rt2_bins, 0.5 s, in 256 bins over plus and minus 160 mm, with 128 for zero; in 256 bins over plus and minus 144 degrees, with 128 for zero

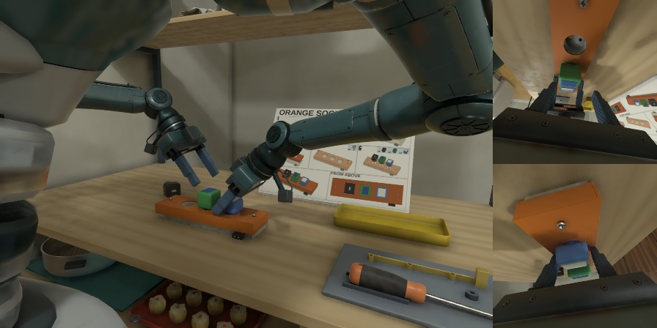R 474 -38 54, 14 64 -75, -98 21 0, 58. L 498 24 112, -8 -60 -80, 97 -23 8, 66. Base. Camera -140 -244 281, 95 25 -20, 25 -97 1

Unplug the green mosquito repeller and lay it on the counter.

0 128 128 128 128 128 128 120 119 118 129 124 132 128 102 128 128 128
